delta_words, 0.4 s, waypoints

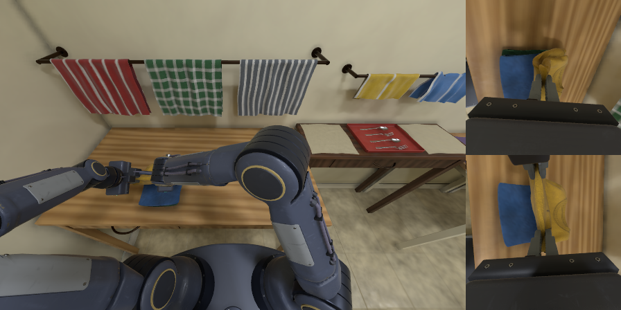R -271 530 344, -40 81 44, -5 -50 86, 7. L -389 533 337, -2 87 50, -4 -50 86, 7. Base. Head 0 49. Camera 1502, 0 75 66, 100 0 0

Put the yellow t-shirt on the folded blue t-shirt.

R right 2 down 35 near 27 tipaway 3 close 2 L right 2 down 35 near 28 tipaway 3 close 2 B500500500 E499500
